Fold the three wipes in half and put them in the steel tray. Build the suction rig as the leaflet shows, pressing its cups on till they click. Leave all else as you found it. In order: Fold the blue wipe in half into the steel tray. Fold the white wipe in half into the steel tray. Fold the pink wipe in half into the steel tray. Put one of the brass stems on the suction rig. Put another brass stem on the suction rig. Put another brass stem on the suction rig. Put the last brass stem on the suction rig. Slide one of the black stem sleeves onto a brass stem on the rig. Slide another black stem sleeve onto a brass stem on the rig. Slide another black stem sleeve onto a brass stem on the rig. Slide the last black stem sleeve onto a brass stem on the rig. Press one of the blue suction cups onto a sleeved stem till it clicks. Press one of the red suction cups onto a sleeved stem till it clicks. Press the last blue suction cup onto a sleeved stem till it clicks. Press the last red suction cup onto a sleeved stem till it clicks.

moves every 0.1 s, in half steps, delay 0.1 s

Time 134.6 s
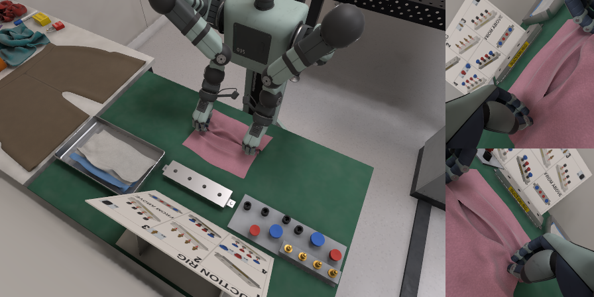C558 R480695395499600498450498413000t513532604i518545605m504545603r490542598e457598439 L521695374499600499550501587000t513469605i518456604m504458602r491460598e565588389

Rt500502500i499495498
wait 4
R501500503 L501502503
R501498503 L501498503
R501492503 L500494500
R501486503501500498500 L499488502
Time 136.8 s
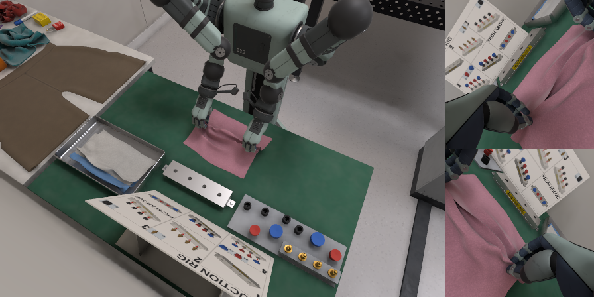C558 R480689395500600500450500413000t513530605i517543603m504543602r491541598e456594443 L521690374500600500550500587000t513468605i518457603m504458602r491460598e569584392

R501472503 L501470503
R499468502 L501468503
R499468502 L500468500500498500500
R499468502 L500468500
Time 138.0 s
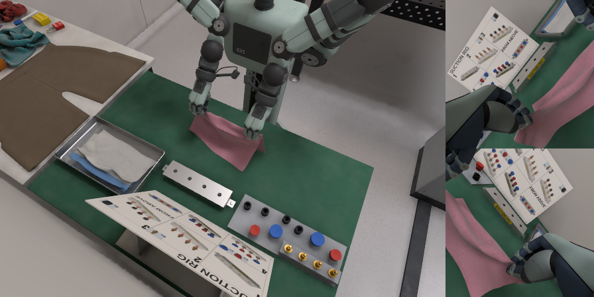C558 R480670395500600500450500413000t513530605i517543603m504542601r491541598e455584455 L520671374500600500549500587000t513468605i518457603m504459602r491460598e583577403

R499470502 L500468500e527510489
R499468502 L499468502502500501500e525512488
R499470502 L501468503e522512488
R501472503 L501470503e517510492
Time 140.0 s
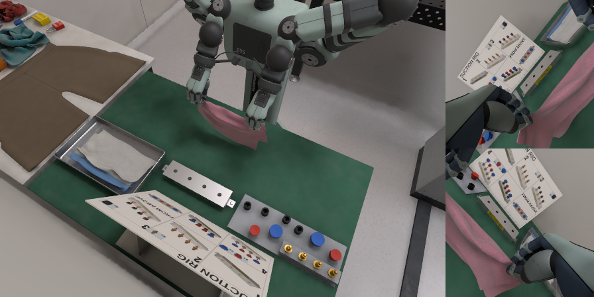C558 R480657395500600500450500413000t513530605i517543603m504542601r491541598e455580463 L521658373500600500549500587000t513468605i518457603m504459602r491460598e594581399

hold
hold
hold
hold
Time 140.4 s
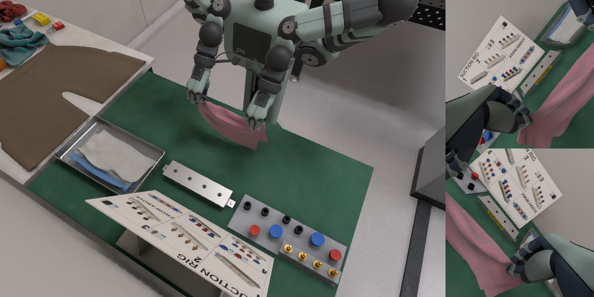C558 R480657395500600500450500413000t513530605i517543603m504542601r491541598e455580463 L520658373500600500549500587000t513468605i518457603m504459602r491460598e594581399

hold
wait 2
R494498498 L493494500
R488498497 L487490498e489506488
R480498494 L479486496e483510482
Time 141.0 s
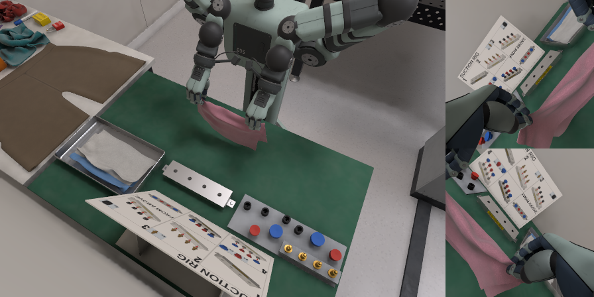C558 R480657395500600500450500413000t513530605i517543603m504542601r491541598e455580463 L520658373500600500549500587000t513468605i518457603m504459602r491460598e593581399

R474496492 L474482492e479504489
R472496491 L471480493
R472496491 L471480493
R472496491500500500500e479512499 L471480493
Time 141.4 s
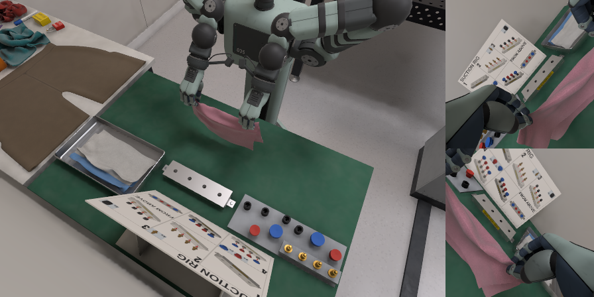C558 R474657393500600500450500413000t513530605i517543603m504542601r491541598e451581464 L515654371500600500549500587000t513468605i518457603m504459602r491460598e589582397

R472498491 L472480491499500502500
R475498491 L474482492
R480498494 L477486495
R485498497 L483488496
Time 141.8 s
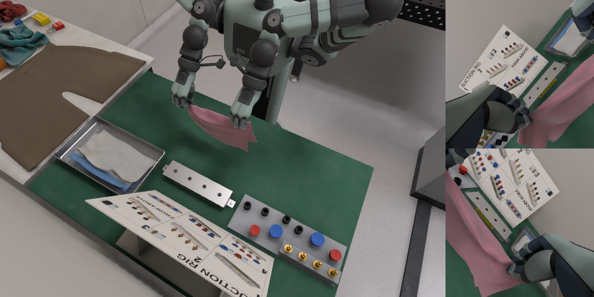C558 R468657390500600500450500413000t513530605i517543603m504542601r491541598e448583464 L508650369500600500549500587000t513468605i518457603m504459602r491460598e584580397

R489498498 L489490498
R496498499 L494494501
L499498502
hold
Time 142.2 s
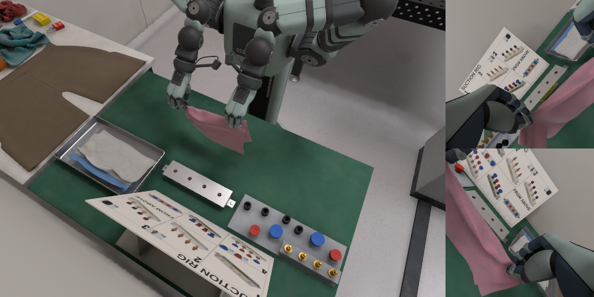C558 R466656390500600500450500413000t513530605i517543603m504542601r491541598e446584464 L505649368500600500549500587000t513468605i518457603m504459602r491460598e582580398

hold
hold
hold
hold
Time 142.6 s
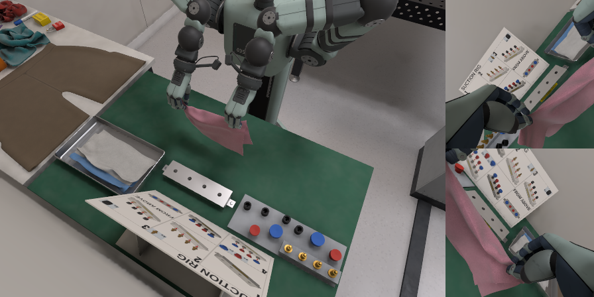C558 R466656390500600500450500413000t513530605i517543603m504542601r491541598e446584464 L505649368499600500549500587000t513468605i518457603m504459602r491460598e582580398

B500493500
B500481500
B500467500
B501455500
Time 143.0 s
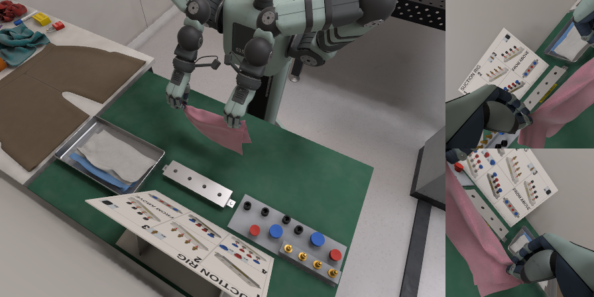C558 R464656391499600501450500413000t513530605i517543603m504542601r491541598e443584466 L504649369499600500549500587000t513468605i518457603m504459602r491460598e579580399

B501446500
B501441501
B500442501
B500446500
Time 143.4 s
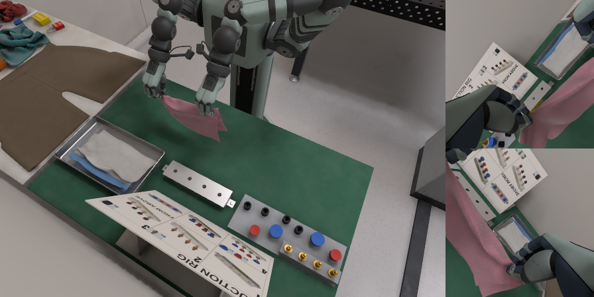C558 R443657402500600500450500413000t513530605i517543603m504542601r491541598e424584477 L483649381500600500549500587000t513468605i518457603m504459602r491460598e559580411

B500454500
B501465500
B501478500
hold
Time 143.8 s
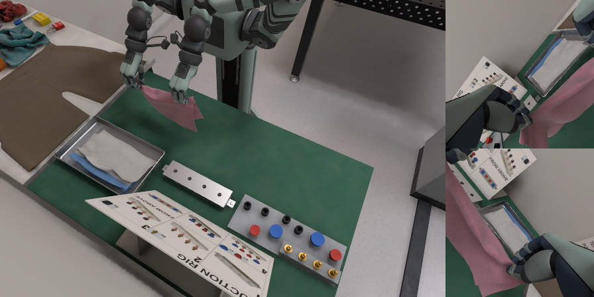C558 R425656413500600500450500413000t513530605i517543603m504542601r491541598e406584487 L465649391500600499549501587000t513468605i518457603m504459602r491460598e542580421

hold
hold
hold
hold
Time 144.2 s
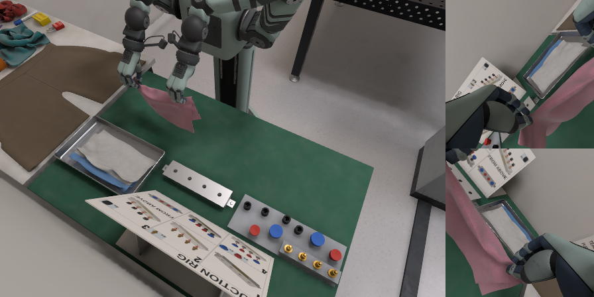C558 R425656413500600500451500413000t513530605i517543603m504542601r491541598e405584488 L465649391499600500549500587000t513468605i518457603m504459602r491460598e541580421

hold
hold
hold
hold
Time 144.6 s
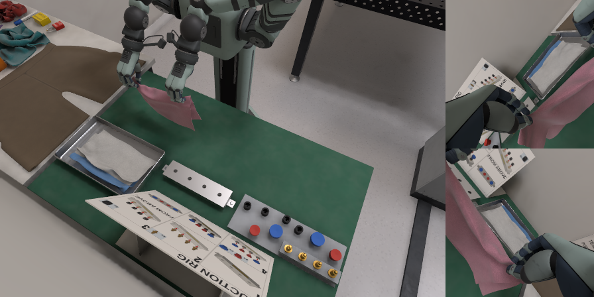C558 R424657413500600500450500413000t513530605i517543603m504542601r491541598e405584488 L464649392500600500549500587000t513468605i518457603m504459602r491460598e540580422

hold
hold
hold
hold
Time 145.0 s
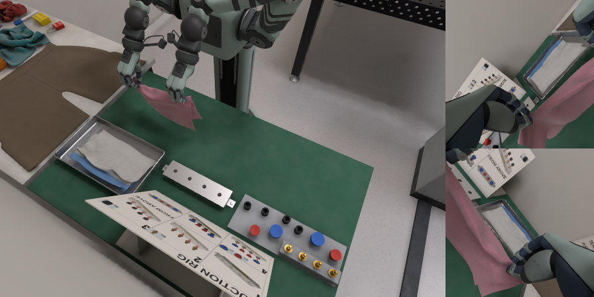C558 R424656413500600500450500413000t513530605i517543603m504542601r491541598e405584488 L464649392499600500549500587000t513468605i518457603m504459602r491460598e540580422

hold
hold
hold
hold
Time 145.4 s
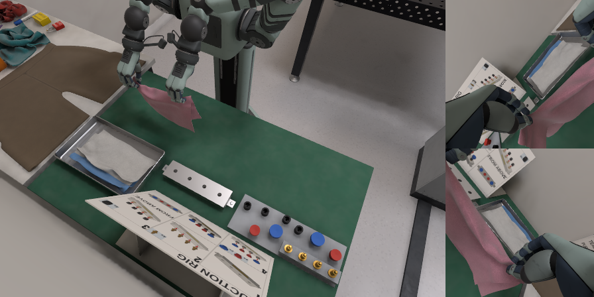C558 R424656413500600500450500413000t513530605i517543603m504542601r491541598e405584488 L464649392499600500549500587000t513468605i518457603m504459602r491460598e540580422

hold
hold
hold
hold
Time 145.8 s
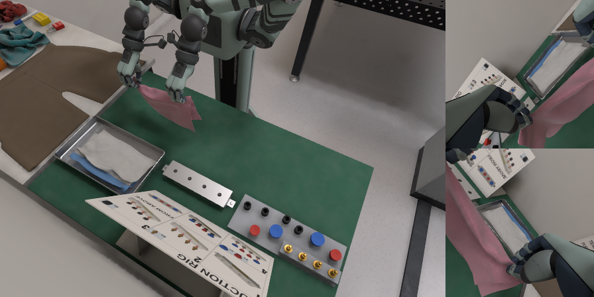C558 R424656413500600500450500413000t513530605i517543603m504542601r491541598e405584488 L464649392499600500549500587000t513468605i518457603m504459602r491460598e540580422

hold
hold
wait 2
R493498500 L493498500
R485498497 L485498497
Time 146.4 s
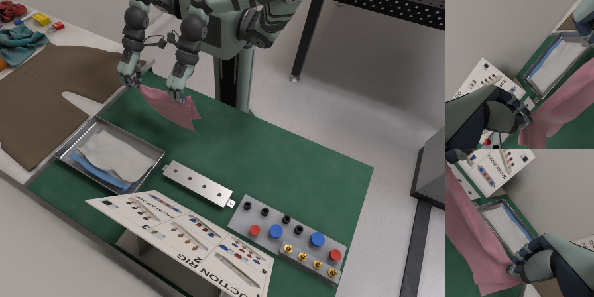C558 R424656413500600500451500413000t513530605i517543603m504542601r491541598e405584488 L464649392499600500549501587000t513468605i518457603m504459602r491460598e540580422

R477498495 L477498495
R472496491 L469496492
R469496489 L468498491
R469496489 L469498489
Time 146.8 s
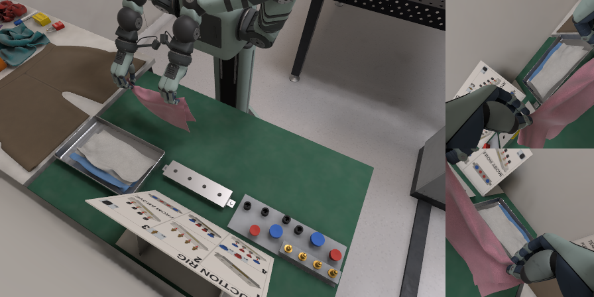C558 R418656411500600500450500413000t513530605i517543603m504542601r491541598e403585489 L458648390500600500549500587000t513468605i518457603m504459602r491460598e535580421

R472496489 L472498489
R472496489 L472498489
R473498487 L472498489500502500500
R471498486498500499500 L470498487
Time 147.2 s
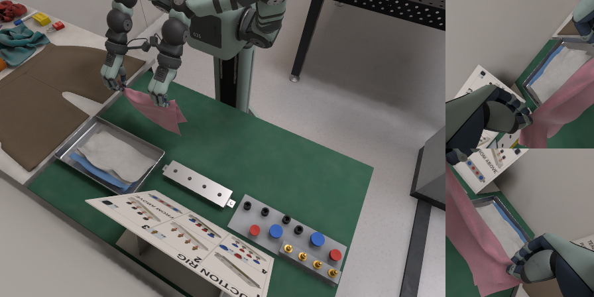C558 R411656408500600500450500413000t513530605i517543603m504542601r491541598e400586489 L451648387500600500549500587000t513468605i518457603m504459602r491460598e529580421

R471498486 L471498486
R473498487 L474498485
R475498484 L474498485
R475498484 L474498485
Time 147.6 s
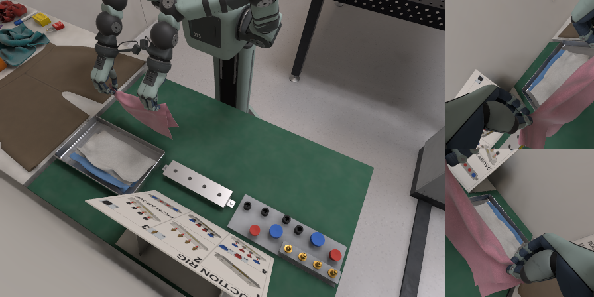C558 R405656405500600500450500413000t513530605i517543603m504542601r491541598e398588489 L445648383500600500550500587000t513468605i518457603m504459602r491460598e522581420

R475498484 L473500482
R474498481 L474500481
R474500478 L473500480
R472500477 L471500479
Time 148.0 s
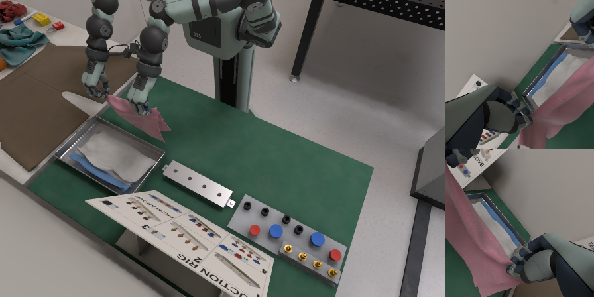C558 R399655400500600500450500413000t513530605i517543603m504542601r491541598e398590487 L439648379500600500550500587000t513468605i518457603m504459602r491460598e516583420

R470500476 L469500478
R470500476 L471500479
R474500478 L474500478
R477500477 L477502477
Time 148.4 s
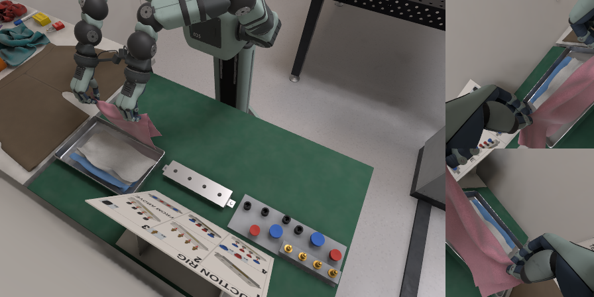C558 R392656395500600500450500413000t513530605i517543603m504542601r491541598e398592484 L432648373500600500550500587000t513468605i518457603m504459602r491460598e509586420

R478502479 L478502479
R482504481 L482502481
R487502484 L485502486
R492504487 L490506489
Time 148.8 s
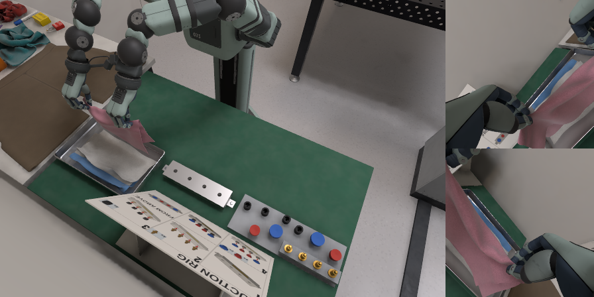C558 R387657390500600500450500413000t513530605i517543603m504542601r491541598e398594480 L427649368500600500550500587000t513468605i518457603m504459602r491460598e502590420

R494516491 L495514490
R497526493 L498524492
R497534493 L499532494
R499536494e488528485 L499536494
